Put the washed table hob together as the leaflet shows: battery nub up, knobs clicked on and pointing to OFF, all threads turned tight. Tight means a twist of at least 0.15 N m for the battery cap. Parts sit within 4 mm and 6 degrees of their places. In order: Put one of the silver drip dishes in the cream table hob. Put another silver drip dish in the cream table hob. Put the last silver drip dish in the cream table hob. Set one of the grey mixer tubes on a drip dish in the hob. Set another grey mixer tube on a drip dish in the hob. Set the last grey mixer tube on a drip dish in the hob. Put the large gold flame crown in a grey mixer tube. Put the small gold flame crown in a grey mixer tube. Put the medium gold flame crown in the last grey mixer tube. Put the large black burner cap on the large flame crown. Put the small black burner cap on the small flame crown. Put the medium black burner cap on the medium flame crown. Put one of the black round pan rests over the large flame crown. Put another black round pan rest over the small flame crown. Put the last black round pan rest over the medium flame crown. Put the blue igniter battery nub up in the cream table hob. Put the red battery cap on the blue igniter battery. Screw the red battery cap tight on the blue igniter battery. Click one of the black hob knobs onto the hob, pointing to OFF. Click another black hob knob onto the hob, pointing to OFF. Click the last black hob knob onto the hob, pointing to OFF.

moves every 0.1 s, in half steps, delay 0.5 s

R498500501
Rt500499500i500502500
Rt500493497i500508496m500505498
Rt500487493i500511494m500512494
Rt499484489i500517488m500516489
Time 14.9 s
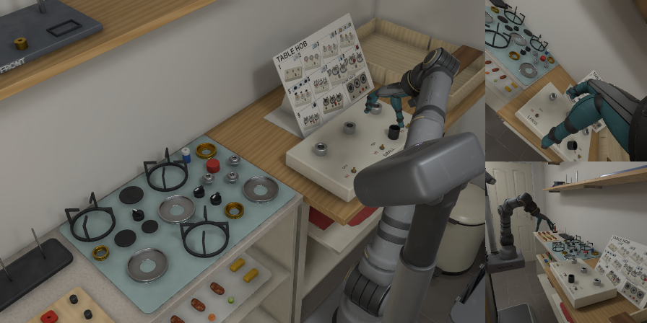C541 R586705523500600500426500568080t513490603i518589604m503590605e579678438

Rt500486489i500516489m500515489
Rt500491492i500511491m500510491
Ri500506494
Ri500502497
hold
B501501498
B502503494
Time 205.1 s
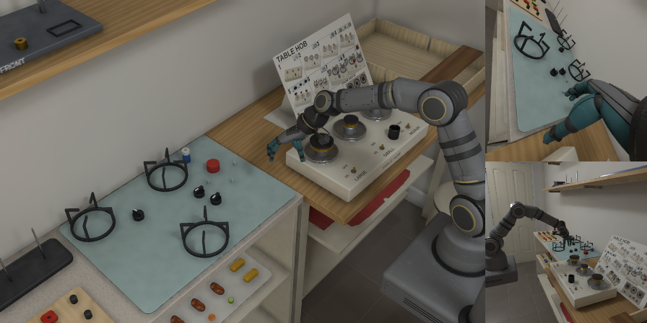C541 R523751534500600500400500508076t513495605i518583605m503583605e608673492

B500554501
B500547501
B500540501
B500533500
B500525500
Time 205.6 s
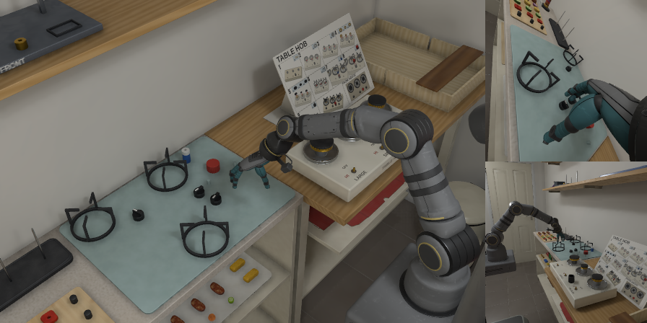C541 R497751507500600500400500508076t513495605i518583605m503583605e582673466

B500515500
B500506500
hold
hold
hold
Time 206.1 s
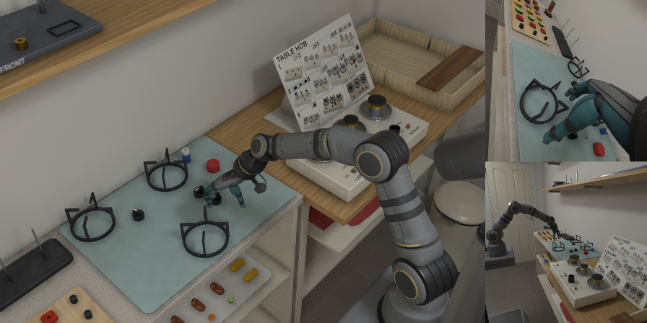C541 R481751490500600500400500508076t513495605i518583605m503583605e564673447

R497522504t500501500i500498500m500497500
R496546505500498500500t500507500i500495500m500495500
R496562506t500510500m500495500
R497564504i500496500m500495500
R499554503t500502499i500495500m500495500
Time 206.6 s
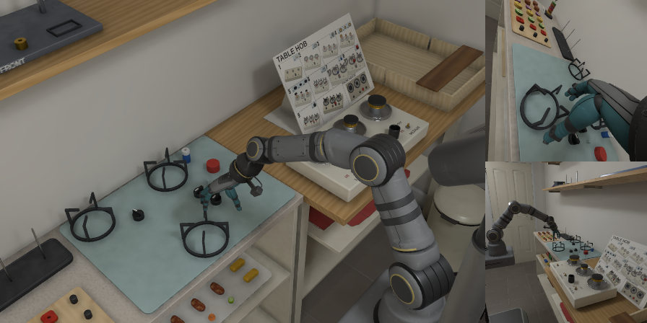C541 R480751489500600500400500508076t513495605i518583605m503583605e562673446

R498542501t500499500i500499500m500499500
R500524500t500505500i500496500m500497500
Rt500501500i500499500m500499500
Rt500506500i500497500m500498500
Rt500499500i500499500
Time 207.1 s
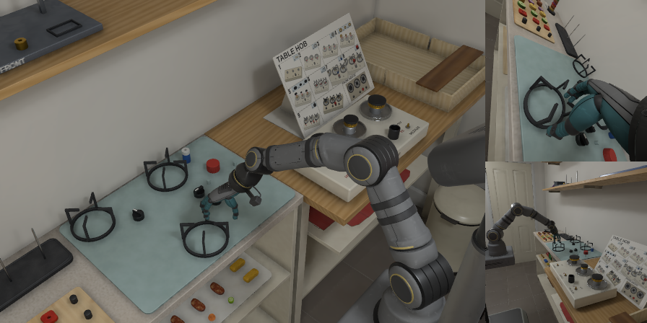C541 R479761490500600500400500507060t513504605i518577605m503577605e561676450

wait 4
R501496502
hold
hold
R500500500
hold
hold
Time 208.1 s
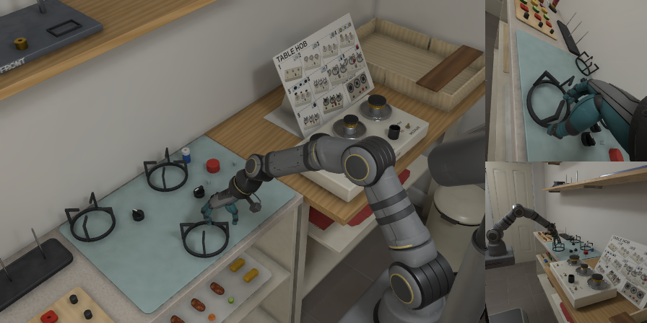C541 R479766490500600500400500507055t513506605i518573605m503574605e560679452

R499500498
R501500497
hold
hold
R500498500
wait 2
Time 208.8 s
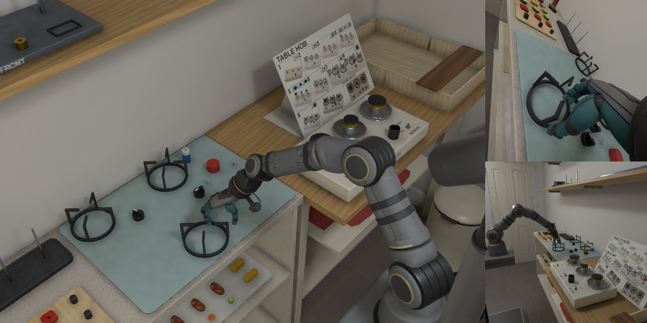C541 R479765490500600500400500507055t513506605i518573605m503574605e560679452

Rt500504500i500495500m500495500
hold
Ri500495500m500495500
Rt500504500i500495500m500495500
Rt500504500i500495500m500495500
Rt500504500i500495500m500495500
Rt500504500i500499500m500495500
Rt500504500m500495500
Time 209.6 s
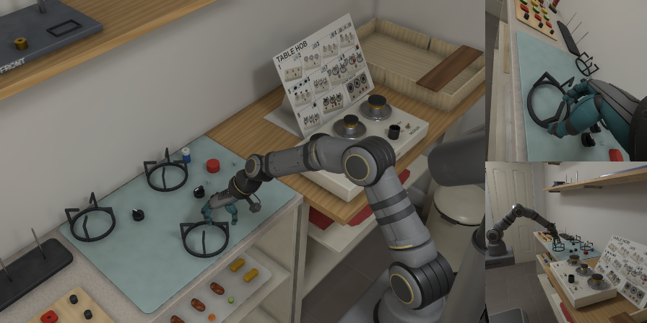C541 R479765490500600500400500507049t513508605i518570605m503570605e560678451

Rt500504500i500501500m500495500
Rt500500499m500495500
Rt500499500m500495500
Rm500495500
Rm500495500
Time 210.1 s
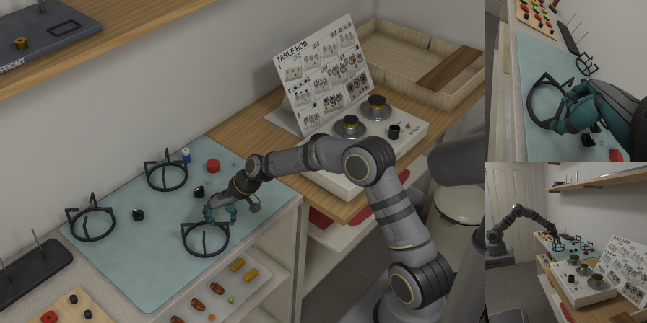C541 R479765490500600500400500507037t513513605i518565606m503562605e560678451

Rm500495500
Rm500495500
Rm500495500
Rm500495500
Rm500495500
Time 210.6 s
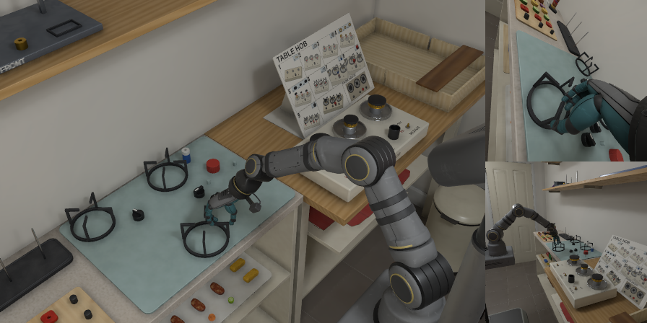C541 R479765490500600500400500507034t513513605i518565606m503554605e560678451

Rm500495500
Rt500508499i500496499m500499499
Rt501519496i500489498m500497497
Rt500503500i500499500m500499500
Rt501511498i499493499m500497499
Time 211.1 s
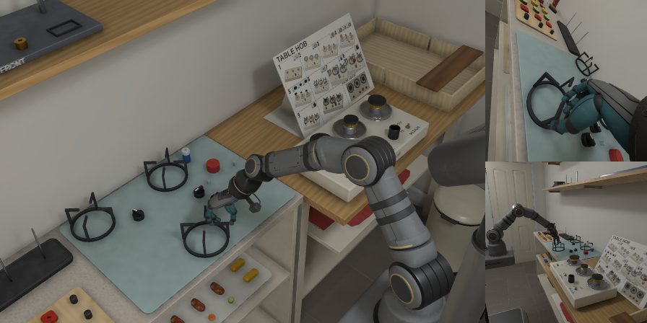C541 R479765490500600500400500507030t513513605i518565606m503547605e560678451

Rt502520495i499485497m500494498
Rt503527491i499481495m501493496
Rt503525492i500480495
R500488500t503525492i499478495m500496499
R500468500
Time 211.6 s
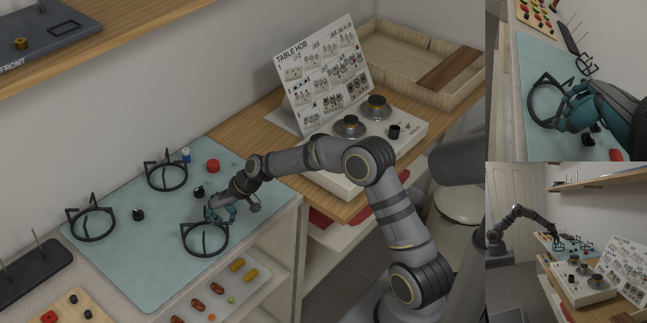C541 R479765490500600500400500507025t512516605i518565605m503543604e560678451

R500436500
R501404502t504523493
R504382503500504500500
R507378505500512500500
R522392516500524500500
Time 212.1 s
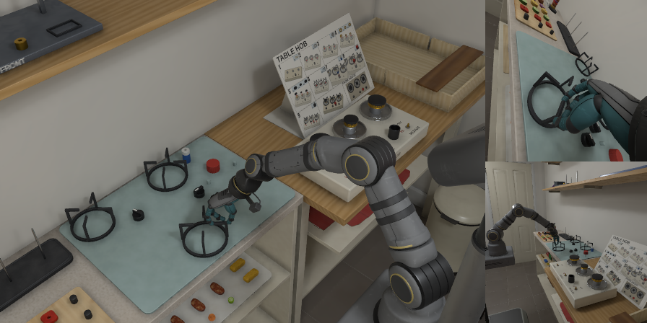C541 R479764490500600500400500507017t511520604i518566606m504534601e560678451

R541416533500534500500
R561444550498542501500
R574472561498546501500
R578488566500546500500
R581496566500546500500
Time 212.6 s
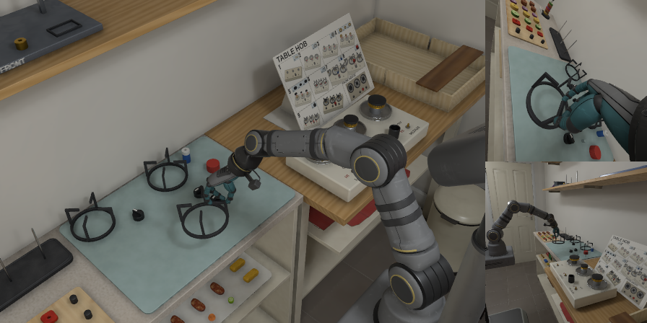C541 R480741491501600500401500513017t511521604i517567606m504534601e564670442

R581498566500546500500
R583498566500546500500
R581498566502546499500t505522493i500475494
R581498566502546499500
R581498566502546499500
